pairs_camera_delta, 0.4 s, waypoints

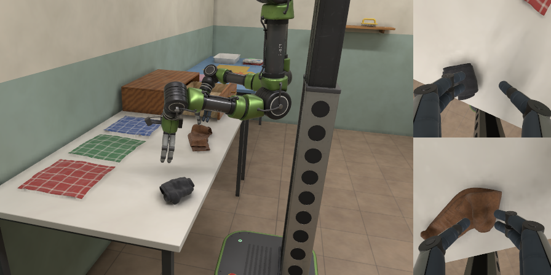R -21 -88 1752, -6 95 31, 50 -24 83, 42, tips 0 -30 146, 12 29 147, -12 29 147. L -143 56 1215, -17 92 34, -15 -37 92, 59, tips 0 39 146, 12 -38 147, -12 -38 146. Base. Camera 642, 3 -93 -37

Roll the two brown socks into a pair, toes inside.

R: position x=+11 y=+15 z=+31 rotation rx=-9.1 ry=-2.3 rz=+4.9 grip=+1 thumb thumb_x=+0 thumb_y=+0 thumb_z=+0 index index_x=+0 index_y=+0 index_z=+0 middle middle_x=+0 middle_y=+0 middle_z=+0 | L: position x=+0 y=+0 z=+0 grip=+1 thumb thumb_x=+0 thumb_y=+0 thumb_z=+0 index index_x=+0 index_y=+0 index_z=+0 middle middle_x=+0 middle_y=+0 middle_z=+0 | base forward=+0 left=+0 turn_left=+0.0
